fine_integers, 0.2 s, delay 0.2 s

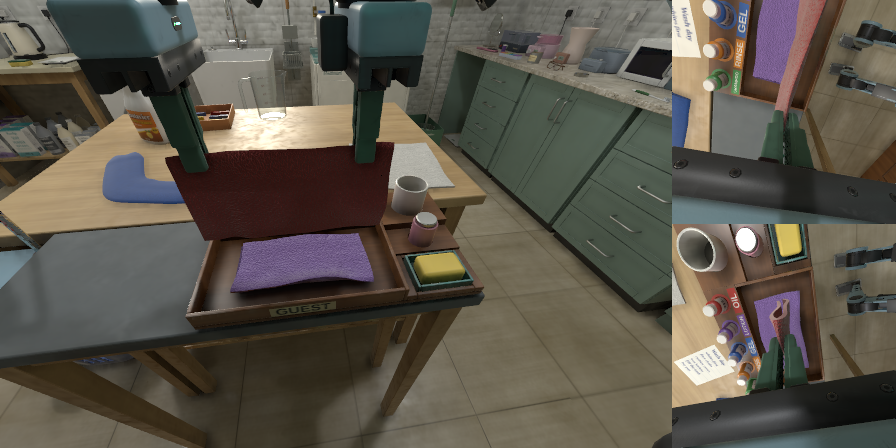R 487 -82 216, 0 0 -100, -100 0 0, 4. L 491 93 218, -1 0 -100, -100 -1 1, 4. Base. Head -9 42. Camera 234 -13 339, 73 -11 -67, -15 -99 0
48707,-8241,21610,-22233,22160,-34,417,49098,9327,21793,22261,-22110,-55,389,0,0,0,-1531,7338

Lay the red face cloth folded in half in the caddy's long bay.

50417,-8399,20968,-22095,22219,-149,0,50863,9158,21135,22196,-22248,65,0,1,-17,0,-1529,7335
